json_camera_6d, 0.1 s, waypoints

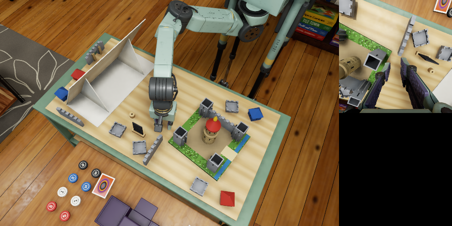R -19 46 940, 2 47 88, -98 -17 11, 25. Base. Camera 985, 0 -48 -88
{"arm": {"position": [-0.019, 0.046, 0.940], "rotation": [-0.204, 0.865, -0.457, -0.979, -0.173, 0.110], "gripper": 0.025}, "base": [0.000, 0.000, 0.000]}

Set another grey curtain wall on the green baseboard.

{"arm": {"position": [-0.053, 0.087, 0.929], "rotation": [-0.415, 0.802, -0.429, -0.910, -0.362, 0.203], "gripper": 0.025}, "base": [0.000, 0.000, 0.000]}
